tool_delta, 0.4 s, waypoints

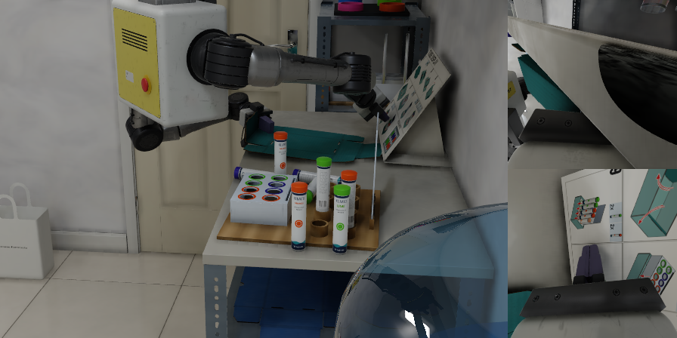R 409 597 2171, 61 64 46, 72 -70 2, 0. L 46 623 2136, 57 17 -80, 82 0 58, 0. Base. Camera 1528, 0 34 94, 100 0 0

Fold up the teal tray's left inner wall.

R492502510500500500505 L500498503500500499500 B500500500
